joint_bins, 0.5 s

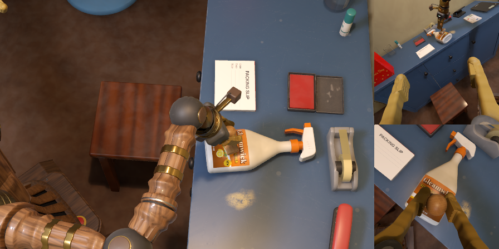R joints 118 61 69 97 79 73 53, 568 -396 933, 48 -14 -86, -28 -96 0, 23. L joints 158 67 51 129 -38 -32 154, 382 129 1115, 38 -83 -40, -92 -38 -9, 100. Torso joints 256. Camera 125 -799 2201, 27 34 -90, 76 -65 -2

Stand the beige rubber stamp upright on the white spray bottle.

127 128 127 128 127 127 129 1 128 128 128 128 128 128 128 255 128
